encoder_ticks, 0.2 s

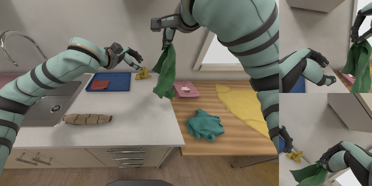R joints 99 48 -37 113 103 -140 119, 509 -94 1267, 42 0 -91, 91 0 42, 0, tips 14 38 103, 18 47 105, 4 45 104. L joints 80 53 -41 119 71 -71 117, 511 -2 1194, 16 -77 -62, -97 0 -26, 35, tips 12 -15 105, 18 -63 105, 3 -63 106. Torso joints 235. Base. Head 0 35. Camera 153 0 1365, 73 0 -68, 0 -100 0
3171,2598,1624,3338,3215,460,3402,0,14,38,103,18,47,105,4,45,104,2955,2650,1587,3405,2857,1246,3376,35,12,-15,105,18,-63,105,3,-63,106,235,0,0,2048,2048,2446

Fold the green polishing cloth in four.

3171,2598,1624,3338,3214,461,3402,0,16,62,89,17,27,95,4,37,100,2948,2626,1587,3388,2845,1263,3384,30,12,-18,105,18,-60,105,3,-60,106,235,0,0,2048,2048,2446
